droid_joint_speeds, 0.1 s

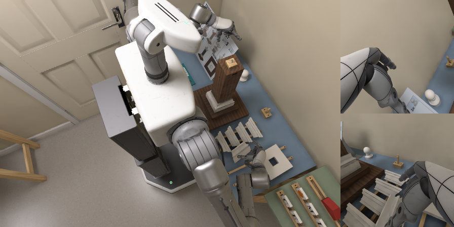R joints 5 62 -65 104 17 0 71, 392 -245 774, -16 59 -79, 96 26 0, 73, tips 9 -9 133, 17 112 134, 7 47 80, -11 44 71. L joints 10 76 -45 122 13 -16 50, 541 301 992, 31 -21 -93, -76 53 -37, 71, tips 9 10 133, 17 -108 136, 7 -47 80, -11 -44 71. Torso joints 852. Base. Camera -9 -349 1997, 8 36 -93, 92 -39 -8

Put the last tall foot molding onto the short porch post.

[-0.37, -0.34, 0.41, 0.31, -0.62, -1.00, -0.12, 0.29, 0.000, 0.000, 0.000, 0.000, 0.000, 0.000, 0.000, 0.000, 0.000, 0.000, 0.000, 0.000, 0.02, 0.00, -0.01, -0.01, 0.01, 0.00, 0.00, 0.31, 0.000, 0.000, 0.000, 0.000, 0.000, 0.000, 0.000, 0.000, 0.000, 0.000, 0.000, 0.000, 0.000, 0.000, 0.000, 0.00]
